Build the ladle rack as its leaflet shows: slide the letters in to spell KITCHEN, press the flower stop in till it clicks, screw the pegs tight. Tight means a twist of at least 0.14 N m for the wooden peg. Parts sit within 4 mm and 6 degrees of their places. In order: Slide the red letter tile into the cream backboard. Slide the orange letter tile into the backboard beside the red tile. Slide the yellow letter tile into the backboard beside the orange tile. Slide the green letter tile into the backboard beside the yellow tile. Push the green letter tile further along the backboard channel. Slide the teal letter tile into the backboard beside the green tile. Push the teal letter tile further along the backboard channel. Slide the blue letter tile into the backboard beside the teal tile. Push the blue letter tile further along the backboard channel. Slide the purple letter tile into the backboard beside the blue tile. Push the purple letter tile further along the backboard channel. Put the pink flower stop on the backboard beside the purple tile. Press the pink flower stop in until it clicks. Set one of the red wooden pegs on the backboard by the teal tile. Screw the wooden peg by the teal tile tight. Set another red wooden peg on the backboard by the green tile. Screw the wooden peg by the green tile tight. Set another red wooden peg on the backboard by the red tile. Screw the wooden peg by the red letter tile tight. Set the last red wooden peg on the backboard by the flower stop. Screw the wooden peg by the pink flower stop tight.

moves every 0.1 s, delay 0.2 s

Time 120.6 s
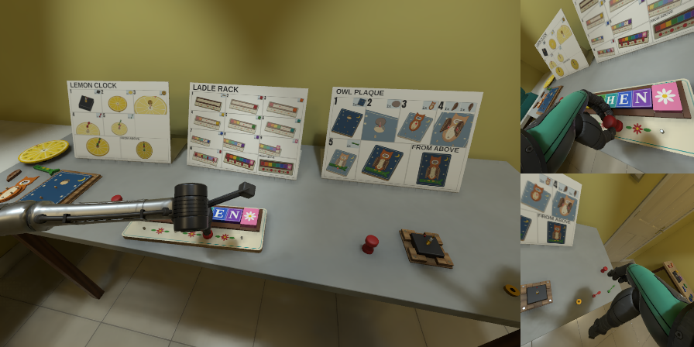C539 R620554292500600500584500554096t515488623i521606624m504606625r487607622l472604602e628532202 L465608326498600503543504410019t514469623i523434625m505435624r490460561l479461555e394548281 E511532

L499500501499544502500t503474490r500499497l500499498e473483469
L499500500499556502500
L499500500499558502500
L500501500499553502500r500499498l500499498
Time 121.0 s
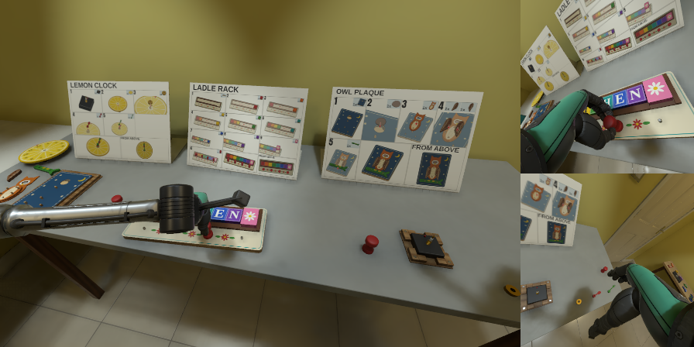C539 R620554292500600500584500554096t515488623i521606624m504606625r487607622l472604602e628532202 L465608327498600503504503400019t515469624i523435625m505436624r490459558l479460553e385543271 E511532

L500500500499547501500
L500500499498543501500
L500501499499542501500r499498499l500499500
L500501499499541501500
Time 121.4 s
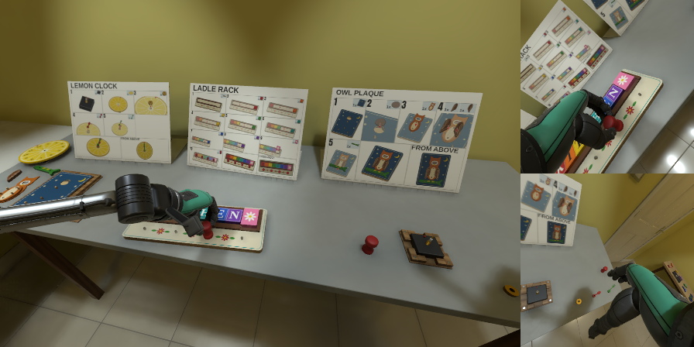C539 R620554292500600500584500554096t515488623i521606624m504606625r487607622l472604602e628532202 L465608327497600503437501422019t515469624i523435625m505436624r490458556l478459551e380540262 E511532

L501501500499542501500
L501501499498545502500
L501500499498549502500e516504527
L502501499498553502500
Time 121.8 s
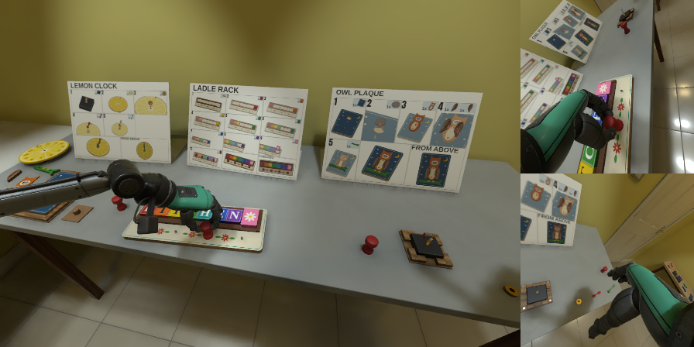C539 R620554292500600500584500554096t515488623i521606624m504606625r487607622l472604602e628532202 L465608327498600503405499470019t515470624i523435625m505436624r490457556l478458551e383541266 E511532

L502501498498557502500
L502501498498559502500e534506540
L502501498498557502500t501478492i499511497m501506497
L502500499499537502500t500491498i500504499m500502499
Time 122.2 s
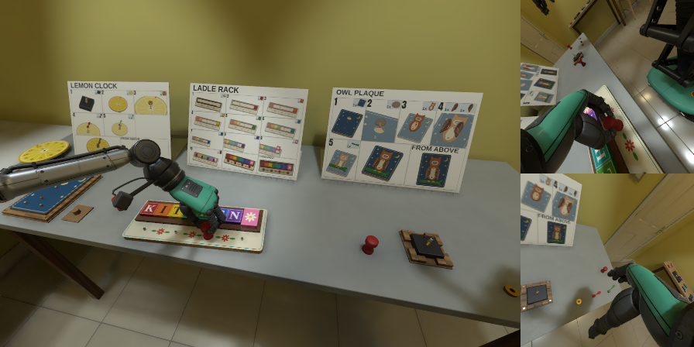C539 R620554292500600500584500554096t515488623i521606624m504606625r487607622l472604602e628532202 L465608327499600503410497544019t515470624i523436625m505437624r490457556l478458551e393543280 E511532

L501500499500511501500t500501500i500499500m500499500
L499500499501480501500t500501500i499499500m499499500
L498501500501456500500t500501500i499498500m500498500
L498500500501444499500t500501500i500498500m500498500e467491465
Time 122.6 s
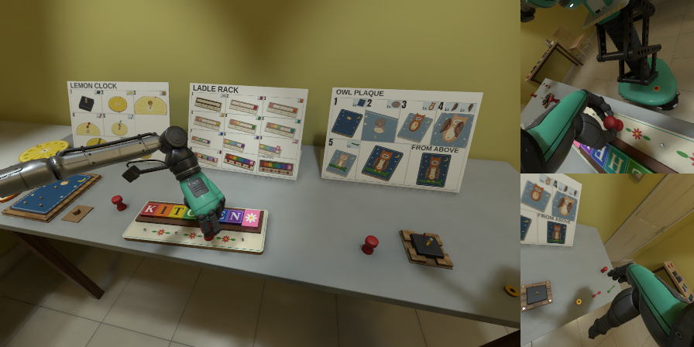C539 R620554292500600500584500554096t515488623i521606624m504606625r487607622l472604602e628532202 L465608327499600503433497575022t515472624i524435625m505436624r490457556l478458551e396544284 E511532

L498499501502442498500t500506500i500495500m500495501r500501501l500500501
L499499501502445498500t500509500i500491500m501490501r500502504l501502503
L499500500502450498500t500507500i500490500r500501503l501503504
L499499499502454498500i500496500m501496500r500502506l500501504
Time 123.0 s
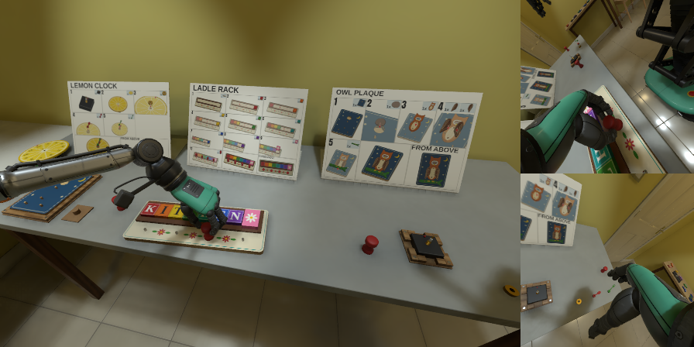C539 R620554292500600500584500554096t515488623i521606624m504606625r487607622l472604602e628532202 L465608327497600503400497508029t515475624i523430625m505432624r490457556l478458551e385541270 E511532

L499499499502457498500i500501500r500501504l500501502
L500499500501459498500m500501500r500500504l500500502
L501499500501459498500r500499503
L501499500502458498500r500500502l501500502
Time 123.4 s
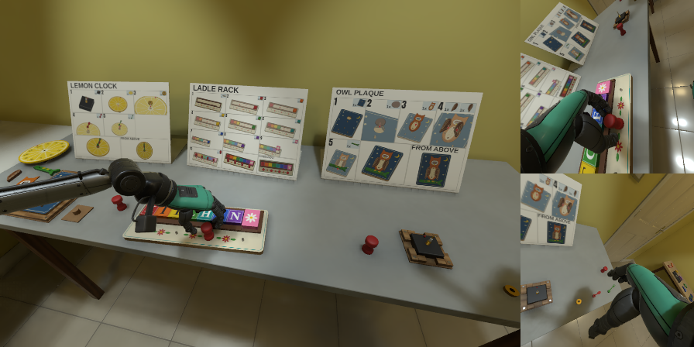C539 R620554292500600500584500554096t515488623i521606624m504606625r487607622l472604602e628532202 L465608326497600502415499447040t514481624i523425625m506426625r490460562l478460556e380539263 E511532

L500499500502457498500t501498500i500501500m500501500r500501503l501501503
L501499500502452498500r500501502
L501499501502446499500t501490498i500504499m500504499r500500499l501500500
L501499501502442499500t500497500i500503500m500503500r501500500l500500501
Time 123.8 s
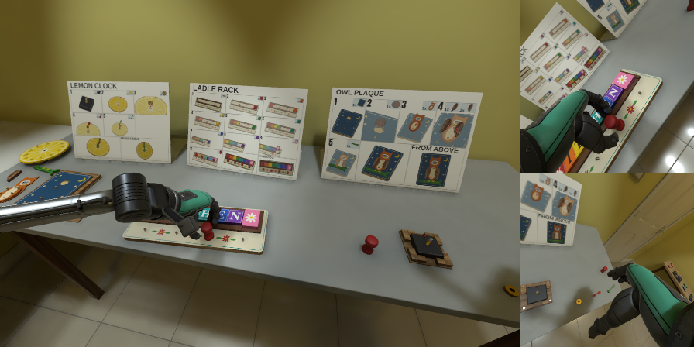C539 R620554292500600500584500554096t515488623i521606624m504606625r487607622l472604602e628532202 L465608326499600502460501408039t515480624i523426625m506426625r490460566l479461559e382542265 E511532

L501499500502443499500t500493500i500508500m500508500r500500501
L501499499501460499500t500504501i500510501m500510501r500500501l500500501
L501500499500482501500t500499500i500501500m501500500
Lt501489497i500501499m500501498r500500498l500499498
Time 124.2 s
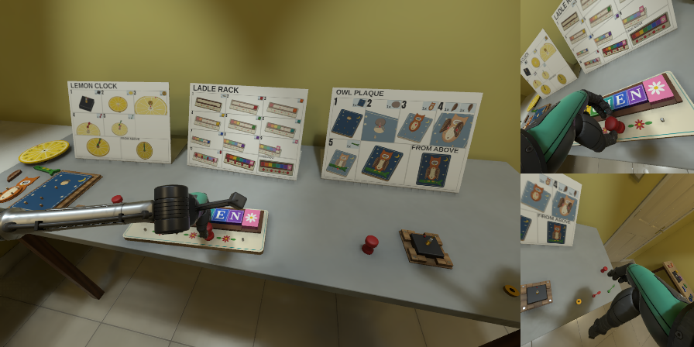C539 R620554292500600500584500554096t515488623i521606624m504606625r487607622l472604602e628532202 L465608327499600503536503407028t515475624i523432625m506432625r490460566l479461560e393549279 E511532

L499500500500500501500t503472492i499509497m500509496r500500497l501500497
Lt503468489i498514496m499514495r500500497l501500497
Lt503473491i498514496r500500497l501499497
Li498515495r500500497l501500497
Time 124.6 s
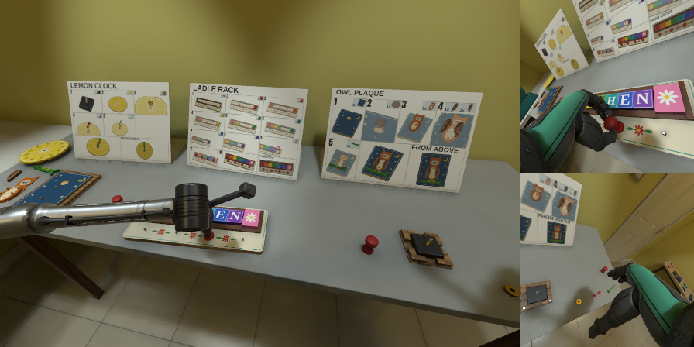C539 R620554292500600500584500554096t515488623i521606624m504606625r487607622l472604602e628532202 L465608327498600503543504410019t515470623i524434625m506436624r490460564l479461558e394550280 E511532

L500500500500505500500t502483495i499511497m500506498r500500497l500500498
L500500501499525501500t502480493i498512496m500507497r500500497l500500498
L499500501499546502500t502477492i498513496m500509497r500500497l500500498e471481468
L499500500499557502500t502479492i498512496m500507497l500499498
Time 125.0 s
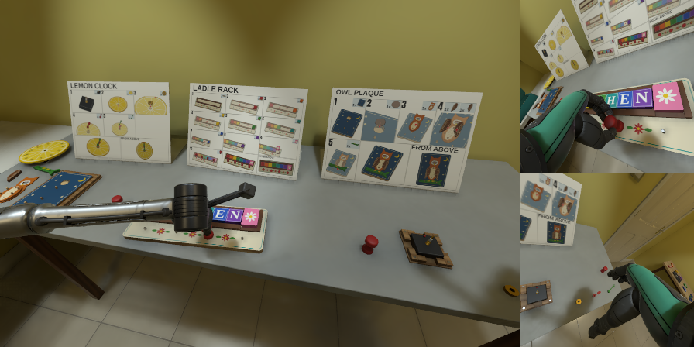C539 R620554292500600500584500554096t515488623i521606624m504606625r487607622l472604602e628532202 L465608327498600503538503407019t515469624i524435625m506437624r490460561l479461555e391548278 E511532

L499501500499558502500t502476491i498513496m500509497r500499498l500499498
L500501499499553502500t502474490i498515495m500510496
L500501499499546501500r500499498l500499499
L501501499498543501500r499499499l500499499
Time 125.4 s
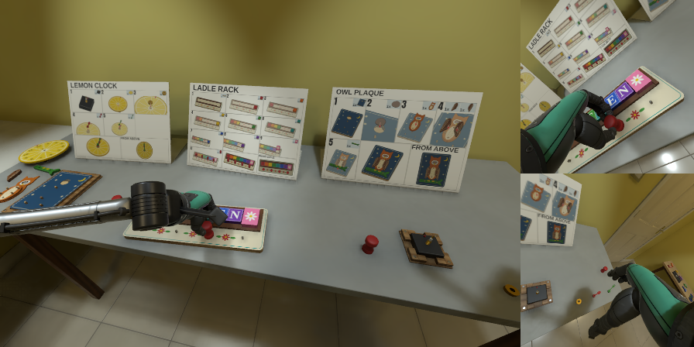C539 R620554292500600500584500554096t515488623i521606624m504606625r487607622l472604602e628532202 L465608327497600503462501407018t515469624i524434625m505437624r490459558l479459552e381541264 E511532

L501501499498542501500i497515495
L501501499499541501500
L501501499499542501500t503474490r500498499
L501501498498545501500
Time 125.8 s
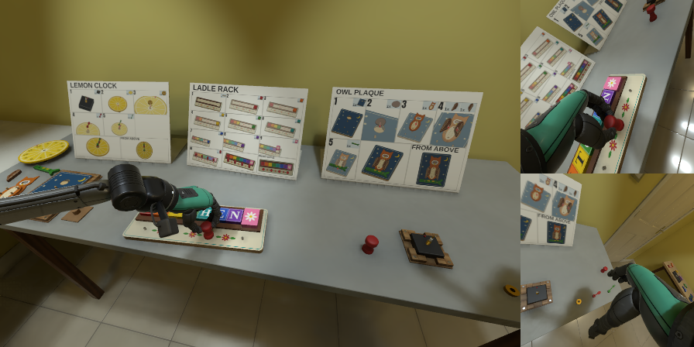C539 R620554292500600500584500554096t515488623i521606624m504606625r487607622l472604602e628532202 L465608327497600503416499445018t515469624i524435625m505437624r490458557l478458551e381540263 E511532

L501501498498549501500e516503527
L502501498498554502500
L502501498498557502500
L502501498498559502500
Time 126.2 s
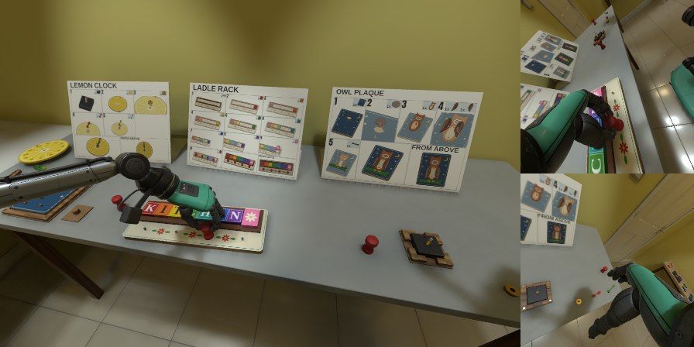C539 R620554292500600500584500554096t515488623i521606624m504606625r487607622l472604602e628532202 L465608327498600504400498507018t515469624i524435625m505438624r490457556l478458551e387542273 E511532

L502501498498555502500t502479493i498511497m500507497
L502501498499534502500t501493498i499504499m500502499
L501501499500508502500t499500500i500499500m500499500
L499501499501477501500t499501500i500498500m500498500e486495487
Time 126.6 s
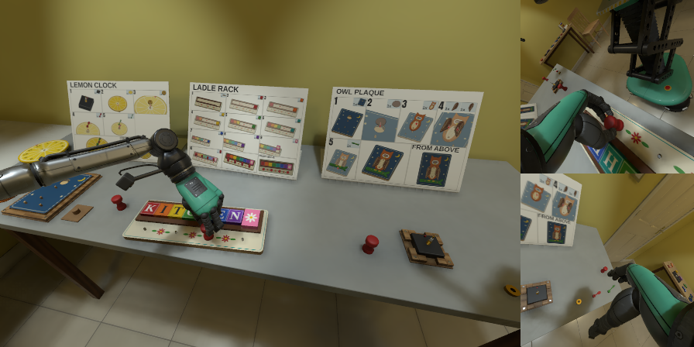C539 R620554292500600500584500554096t515488623i521606624m504606625r487607622l472604602e628532202 L466608326500600503433498575018t515470624i523435625m505438623r490457556l478458551e398545285 E511532

L498501500501455500500t499501500i500498500m500497501
L497500500501444499500t501501499i500498500m500497500
L497500500501442498500t501506499i500494500m500494500r500501501l500501501
L498499501502445498500t501508500i500491500m501490501r500500503
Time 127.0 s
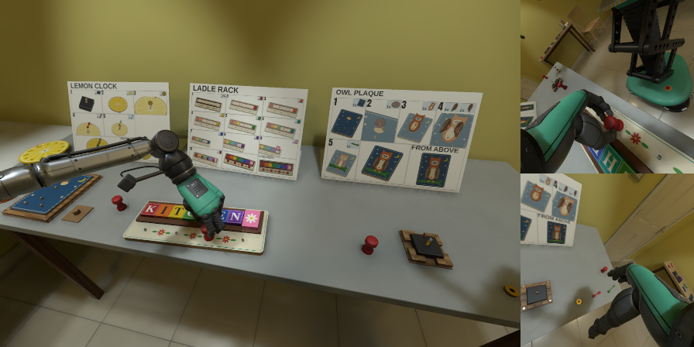C539 R620554292500600500584500554096t515488623i521606624m504606625r487607622l472604602e628532202 L466609327498600503411497545024t514473624i523433625m505435624r490457556l478458551e390544277 E511532

L499499501502450498500m501490501r500501505l501502505
L500499500502454498500i500497500m501495501r500503505l501501504
L500499499502457498500i500501500r500502506
L500499499502459498500r500500503l501501503
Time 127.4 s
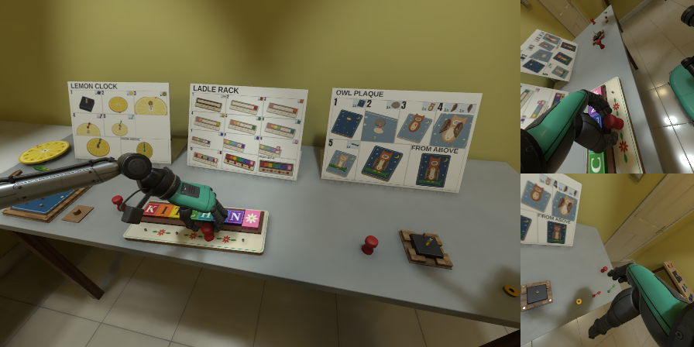C539 R620554292500600500584500554096t515488623i521606624m504606625r487607622l472604602e628532202 L465609327497600502404498473040t515480624i523424625m506425625r490458560l478460554e382541265 E511532

L500499500502459498500m500501500r500499503
L500499500502458498500r500500502l500501503
L501499501502456498500t500498500i500501500m500502500r500501502l500500502
L501499501502451498500i500500501m500501500
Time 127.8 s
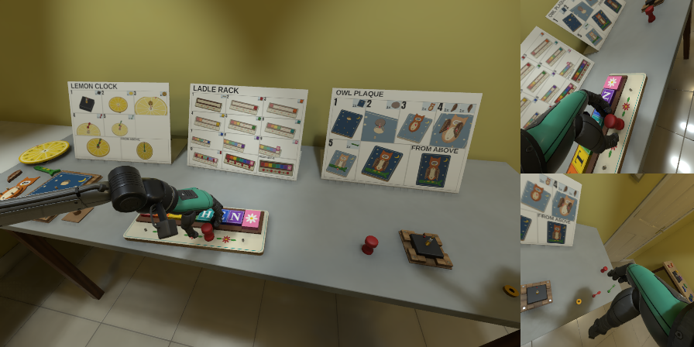C539 R620554292500600500584500554096t515488623i521606624m504606625r487607622l472604602e628532202 L465609326498600502435500424040t515481624i523426625m506425625r490459564l479461557e380541262 E511532

L501499501502446498500t500490499i500504500m500504499r500500499l500499499
L501499500502442498500t500497500i500503500m500503500r500500501l500500501e529518540
L501499499501444499500t500493500i500508500m500509500l500500501
L500498500501462500500t500502500i500509500m500508501r500500501
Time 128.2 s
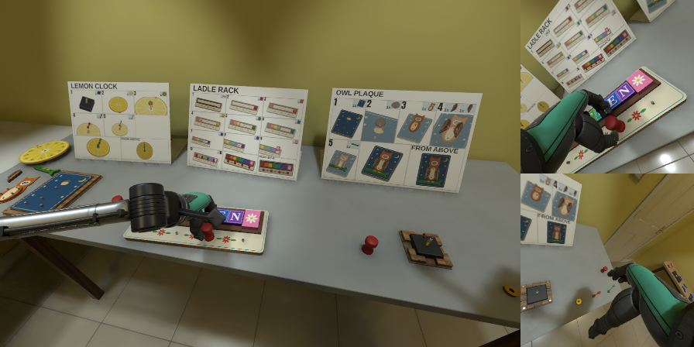C539 R620554292500600500584500554096t515488623i521606624m504606625r487607622l472604602e628532202 L465609327500600503500503400033t515476624i524427625m506428625r490460565l479461558e387547273 E511532

L500499500500484501500t501491498i500504499m500502499r500500499l500500499
Lt502480494i499505497m500503497r500500497l501500497
Lt503471490i499507496m499506495
Lt503476492i499509497r500500497l501499497
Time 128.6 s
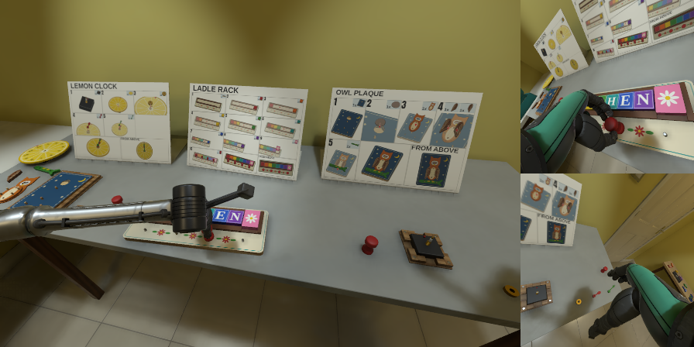C539 R620554292500600500584500554096t515488623i521606624m504606625r487607622l472604602e628532202 L465608326499600503543503410025t515475624i523435625m506435625r490460566l478461559e394550280 E511532

Lt502478492i498516496m500509497r500500497l501499497
Lt502479493r500500497
L500500501500516501500t502478492i498517495m500509497r500500497l500500498
L500500501499539502500t503477492m500509497r500500497l500500498
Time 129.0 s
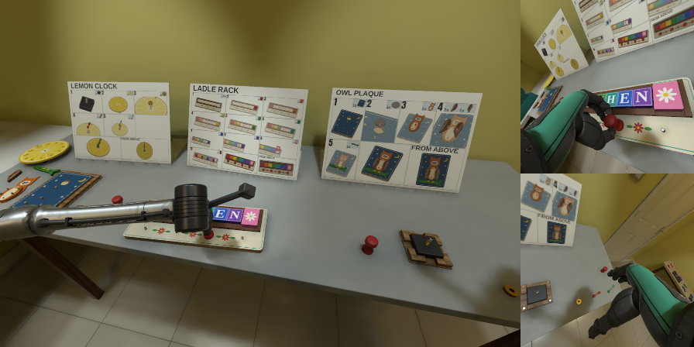C539 R620554292500600500584500554096t515488623i521606624m504606625r487607622l472604602e628532202 L465608327498600503543503410018t515468623i524433625m506436623r490460562l479460555e394550280 E511532

L499500500499555502500l500500498
L499500499499559502500t504476491r500499497l500499498
L500501499498555502500
L501501499498550501500
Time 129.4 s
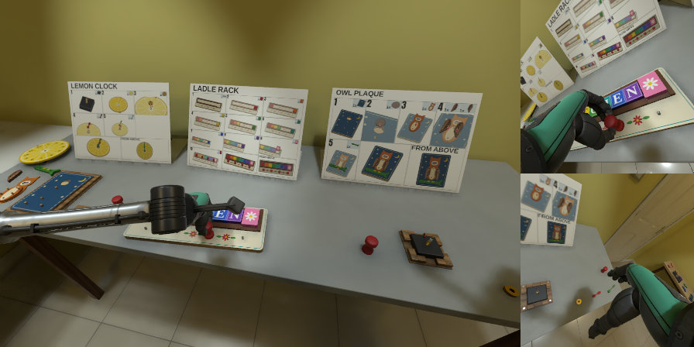C539 R620554292500600500584500554096t515488623i521606624m504606625r487607622l472604602e628532202 L465608327498600503489503401018t514468623i525434625m506437623r490460559l479460553e383544267 E511532

L501501499499546501500i497516495r499499499l500499499
L501501498499543501500
L500501498499541501500
L500501499498541501500r500499499
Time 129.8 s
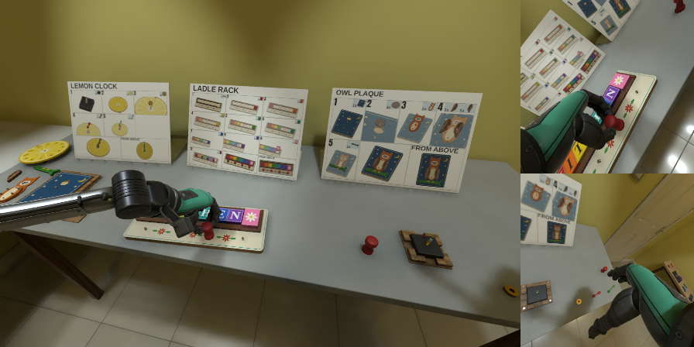C539 R620554292500600500584500554096t515488623i521606624m504606625r487607622l472604602e628532202 L465608327497600503428500431018t514468623i524434625m506437623r490459557l479459551e380541262 E511532

L501501499498544501500e510502519
L501501499498548501500
L501501499498552502500
L501501498498556502500
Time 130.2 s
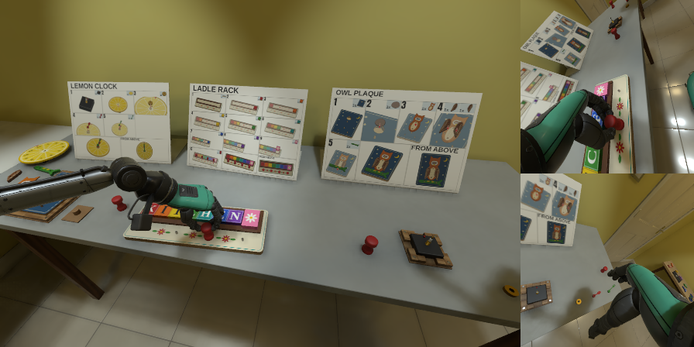C539 R620554292500600500584500554096t515488623i521606624m504606625r487607622l472604602e628532202 L465608327498600503401499483018t514469623i524434625m506437623r490458556l478459551e384542269 E511532

L501501498499559502500
L502501498499559502500t504478492i497514496m500507497r500499500e537505539
L501501499499541502500t502490497i499506498m500503499
L500501499499516502500t500499500i500499500m500499500r500501500
